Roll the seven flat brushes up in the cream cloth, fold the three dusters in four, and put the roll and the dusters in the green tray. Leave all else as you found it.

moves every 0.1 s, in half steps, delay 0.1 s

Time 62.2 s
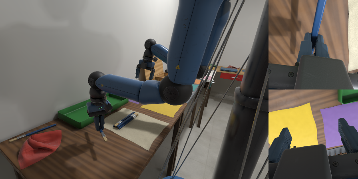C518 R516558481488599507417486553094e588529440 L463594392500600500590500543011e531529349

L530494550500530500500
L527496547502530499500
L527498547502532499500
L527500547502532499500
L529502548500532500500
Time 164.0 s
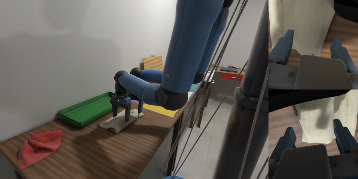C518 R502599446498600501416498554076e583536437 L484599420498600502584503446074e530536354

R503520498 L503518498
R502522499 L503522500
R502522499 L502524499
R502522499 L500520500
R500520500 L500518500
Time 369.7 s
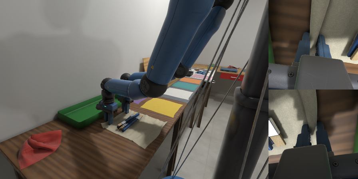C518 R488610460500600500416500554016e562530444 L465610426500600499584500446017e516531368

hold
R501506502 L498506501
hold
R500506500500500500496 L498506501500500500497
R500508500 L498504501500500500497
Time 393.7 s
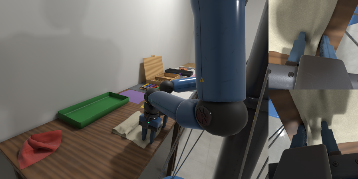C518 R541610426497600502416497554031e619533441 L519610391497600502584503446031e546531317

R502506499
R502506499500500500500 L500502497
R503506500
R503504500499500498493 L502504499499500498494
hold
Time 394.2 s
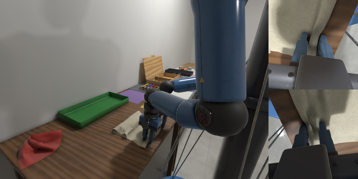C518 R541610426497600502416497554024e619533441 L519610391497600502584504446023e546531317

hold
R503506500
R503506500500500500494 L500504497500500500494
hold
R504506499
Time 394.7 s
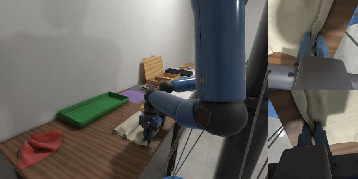C518 R541610426497600502416496554012e619533441 L519610391497600502584504446013e546531317

hold
R504506499500500497496 L502504499499500498495
hold
R503506500
hold
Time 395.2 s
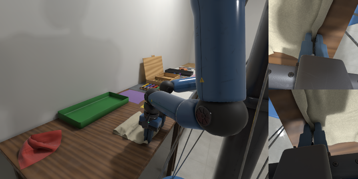C518 R541610426497600502416496554009e619533441 L519610391497600502584503446009e546531317

R503506500499500498500
hold
hold
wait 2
R503504500
hold
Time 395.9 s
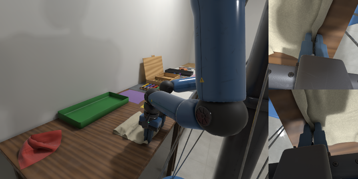C518 R541610426497600502416497554009e619533441 L519610391497600502584503446009e546531317

R503506500
hold
hold
hold
hold
R503504500
hold
R503506500
hold
hold
hold
hold
hold
R503504500
hold
R503506500
hold
hold
hold
hold
R503504500
hold
R503506500
hold
hold
hold
hold
hold
R503504500
hold
R503506500
hold
hold
hold
hold
R503504500
hold
R503506500
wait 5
R503504500
hold
hold
hold
L500498497498500497500
L502494496495500494521
L503492498
L505490496499500498540
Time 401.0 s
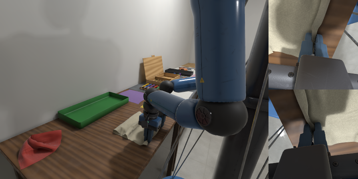C518 R541610426497600502416497554009e619533441 L519610391500600500584501446009e546532318

L505490496500500500540
L506488498500500500538
R503502500499500498500 L504486499
R503498500498500497500 L502484499
R501492502496500495500 L500480500
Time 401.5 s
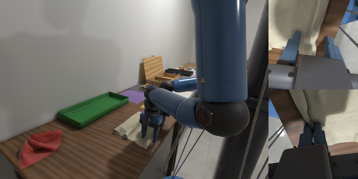C518 R541610426498600501416497554008e619533441 L521607390500600500584500446049e546531316

R498484501 L500478500
R497480502498498497500 L500478500
R500480503498498494500 L500482500
R498480501498500494500 L500486500
R497484502496500495500 L500490500
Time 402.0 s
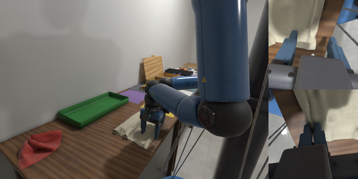C518 R541606427502600499416503554008e618534440 L521601390500600500584500446060e547531315

R497488502498500497500
R500492500498500497500
R500496500499500498500
R500498500
hold
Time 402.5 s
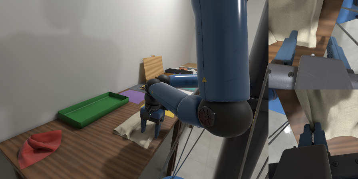C518 R541603427505600497416506554008e617534439 L521600390500600500584500446060e547531315

hold
R501502502 L498504501500500500494
R503504500501500502500 L498510501500500500487
R502508499 L498516501
R502510499502500503500 L498522501500500500481
R502512499 L497522502
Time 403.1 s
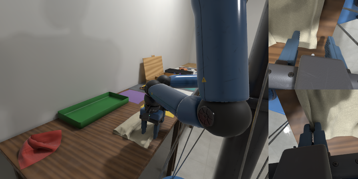C518 R541604427504600497416505554008e617534439 L520602390500600500584500446046e547531316

R502512499502500503500 L498520501
R502512499 L498518501
R502512499501500502500 L500518500
R500508500501500502500 L500514500
R500504500500500503500 L502512499
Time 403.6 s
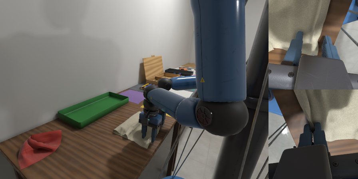C518 R542608427502600499416502554008e618533440 L520608391500600500584500446040e547531317

L500510500
R500500500501500502500 L500508500
hold
hold
L500500500500500500490
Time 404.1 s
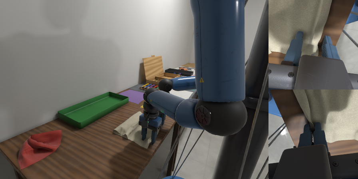C518 R542608427500600500416500554008e619533440 L520610391500600500584500446040e546532318

hold
hold
hold
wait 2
L500500500500500500490
hold
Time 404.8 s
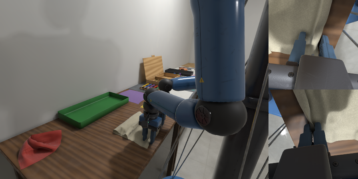C518 R542608427500600500416500554008e619533440 L520610391500600500584500446030e546532318

hold
hold
L498500501500500500490
hold
hold
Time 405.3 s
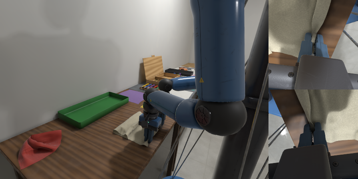C518 R542608427500600500416500554008e619533440 L520610391500600500584500446010e546532318

hold
L500498500500500500495
L500498500500500500495
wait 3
L500500500
hold
hold
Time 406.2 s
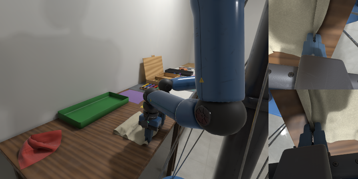C518 R542608427500600500416500554008e619533440 L520610391500600500584500446003e546532318

hold
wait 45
R500496500 L500496500
R499492498 L498490501
R499486498 L497482502
R498482501 L497476502
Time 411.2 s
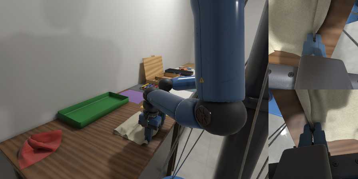C518 R541607426500600500416500554008e619533440 L519608391500600500584500446003e547532318

R498480501 L495472504
R496478501 L492470503
R495474504 L491470504
R494470505 L492470506
R489468506 L490468507
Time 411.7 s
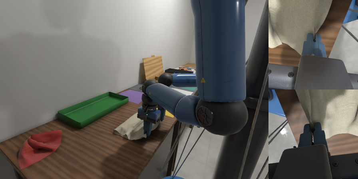C518 R540601427500600500416500554008e619533440 L518601392500600500584500446003e547532318

R486466508 L487466510
R483466510 L484466509
R481468512 L483468510
R481468512 L481468512
R481468512 L480470513
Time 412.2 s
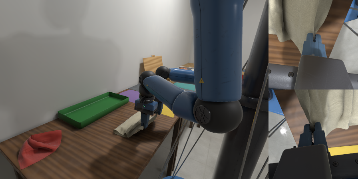C518 R536591430500600500416500554008e615534438 L513591395500600500584500446003e547533323

R478470514 L478470514
R476472515 L476470515
R475474516 L475472516
R475476516 L475476516
R475478516 L475480516
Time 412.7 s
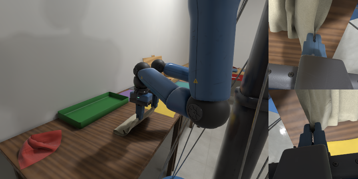C518 R530584434500600500416500554008e610535437 L507584399500600500584500446003e546534328

R475480516499500498500 L475482516
R474484515 L475484516499500498500
R475486516499500496500 L475484516498500497500
R475488516 L476488515498500497500
R475492516498500497500 L475494516498500497500
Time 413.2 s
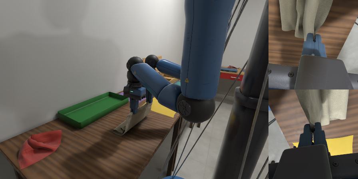C518 R523579438502600499416503554008e601536436 L500579403502600499584498446003e542536337

R475496516498500497500 L475496516498498497500
R475500516498500497500 L475498516498498497500
R475500514498500497500 L475500516498500497500
R476500515499502496500 L476500515498500497500
R481500512499500496500 L481500512498500497500
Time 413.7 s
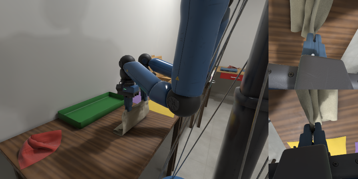C518 R515579443506600496416507554008e589536437 L493578408506600496584493447003e535537347

R488500507498500497500 L488500507498500497500
R495500504
L500500500
hold
hold
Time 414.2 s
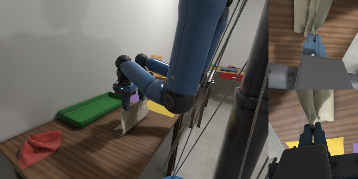C518 R514579444508600495416509554008e587536437 L491579409507600495584491447003e534536349

R495500504 L495500504
R488502507 L488502507
R480506513 L480506513
R475508516 L475508516
R473508518 L473510518
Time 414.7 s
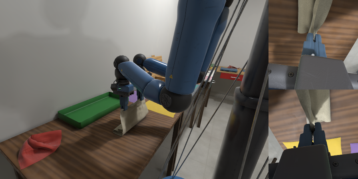C518 R510580447508600495416509554008e583536438 L487580412507600495584491447003e531536352

R475510516 L473510518
R476512515499500498500 L476510515499502498500
R478512514498500497500 L478512514496500495500
R477514512496500495500 L480516513497500492500
R480518513495500494500 L480518513497500492500
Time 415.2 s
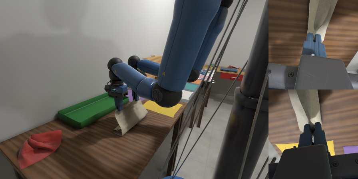C518 R503583451510599493417512554008e575534440 L481584416511599493584487447003e525535359

R481518512495500494500 L481518512496500495500
R483520510497500492500 L483518510496500495500
R484520509497500492500 L484520509495500494500
R484520509495500494500 L484520509495500494500
R487522510496500495500 L486522508495500494500
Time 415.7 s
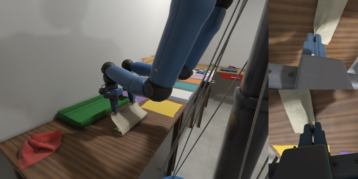C518 R498589454517598489418521553008e566532443 L476589419517598489583480447003e519533365

R489524508496500495500 L487524510497500492500
R488522507495500494500 L489522508498500494500
R489522506496500495500 L491522504496500495500
R494520505496500495500 L492522503496500495500
R495520504 L495520504498500497500
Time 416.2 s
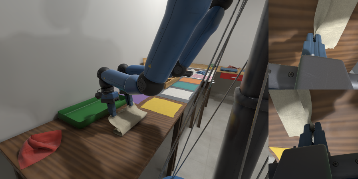C518 R495596456523596485419527552008e559529445 L473596421523596486581473448003e513530371

R495520504499500496500 L497518502498500497500
R497518502499500496500 L497518502498500497500
R497518502498500497500 L497518502498500497500
R500520500498500497500 L498520501498500497500
R500522500498500497500 L502522499499500496500
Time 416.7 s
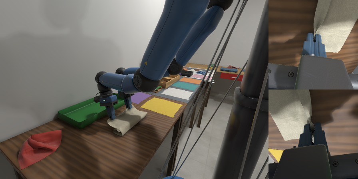C518 R495601456526595483420531551008e554526447 L472601421526595483580469449003e510528374

R503522498498500497500 L503522498499500496500
R505520496498500497500 L503520498498500497500
R503514498498500497500 L503514498498500497500
R502508499 L502508499
L502502499
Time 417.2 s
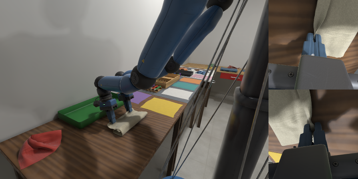C518 R495606456529594481421534551008e551525448 L473606421529594482579466449003e508526376

hold
hold
hold
hold
R498500501501500502500 L498500501501500502500
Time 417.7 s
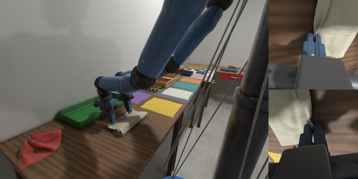C518 R495606456529594481421534551008e551525448 L473606421529594482579466449003e508527376

R497500502504500505500 L497500502502500506500
R495500504505500506500 L497500502503500508500
R495500504504500509500 L497500502506500508500
R492498503504500509500 L498500501506500508500
R494500502506500508500 L498500501506500508500
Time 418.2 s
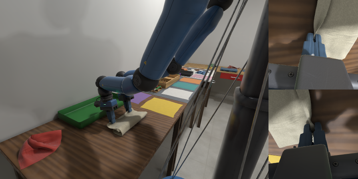C518 R494606457523596485419528552008e554526447 L472606421523596485581472448003e510528374

R498504501507500510500 L498502501506500511500
R500506500507500512500 L500506500507500512500
R503506498508500514500 L503506498510500513500
R505508496510500513500 L505508496510500513500
R503508498510500513500 L505508496508500514500
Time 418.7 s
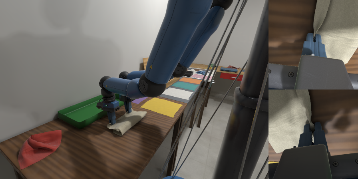C518 R494608457512599492417514554008e562530444 L472608421512599493583486447003e517532367

R502504499508500514507 L502506499508500514512
R498502501506500511500 L497502502507500510500
R494500505504500509522 L492500506506500508527
R490500507506500508500 L488500507504500509500
R487500510505500506500 L488500507503500508500
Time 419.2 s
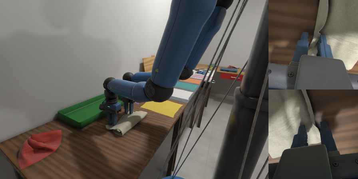C518 R493609457502600499416502554030e568532442 L471609422502600499584498446030e521533363

R486500508 L487500510
R484500509501500502500 L484500509
R483500510 L483500510
R484500512 L481498512
R481500512 L481500512
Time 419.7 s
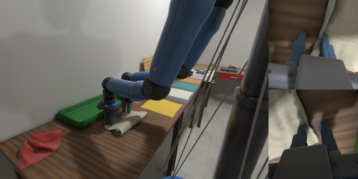C518 R489609460500600500416500554030e564531443 L467609425500600500584500446030e518532366

R481500512 L482500513
R483500510 L484500512
R484500509 L484500509
R488500507 L488500507
R490496507 L491498504
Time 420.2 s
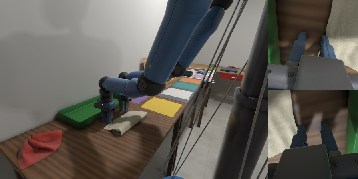C518 R484609463500600500416500554030e560529445 L463609428500600500584499446030e515531370

R496488505 L492488503
R498478504 L496478501
R501466504 L496466498
R501458504 L496458495
R502462503 L498462497
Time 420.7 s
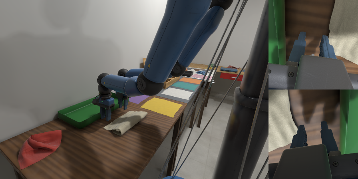C518 R483602464500600500416500554030e560529445 L461602428500600500584500446030e514530370

R502472503 L499472498
R501486502 L499486498
hold
L500500500
hold
R501498502500500500507 L502498499500500500507
